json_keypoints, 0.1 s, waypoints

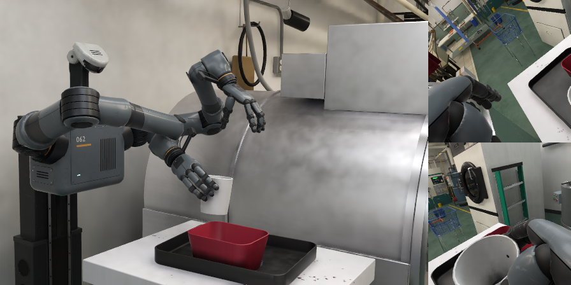R 553 37 172, 68 34 -65, 52 -85 9, 76, tips 16 3 124, 28 97 125, 6 94 125, -17 91 121. L 538 204 331, 0 0 -100, -100 0 0, 96, tips 17 13 122, 29 -106 123, 6 -107 125, -18 -107 121. Camera 1327 -1130 470, -55 83 -12, 83 55 2
{"right": {"points": [471.4, -3.6, 249.1, 528.6, 78.5, 167.1, 578.2, -3.6, 176.2], "thumb": [15.6, 2.7, 124.4], "index": [28.2, 97.3, 124.9], "middle": [5.6, 93.8, 124.8], "ring": [-16.5, 91.0, 121.1]}, "left": {"points": [537.6, 204.0, 451.1, 479.7, 203.9, 331.1, 595.7, 203.8, 331.2], "thumb": [16.8, 12.6, 122.0], "index": [29.1, -106.0, 123.5], "middle": [5.6, -106.9, 124.6], "ring": [-18.0, -107.0, 121.0]}}

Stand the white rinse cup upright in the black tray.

{"right": {"points": [467.1, -4.2, 192.5, 531.1, 76.8, 119.1, 571.9, 6.5, 122.1], "thumb": [18.1, 27.8, 123.6], "index": [27.2, 80.6, 126.7], "middle": [5.6, 87.7, 124.6], "ring": [-16.8, 91.7, 121.1]}, "left": {"points": [537.8, 203.0, 451.4, 479.9, 203.0, 331.4, 595.9, 202.9, 331.5]}}
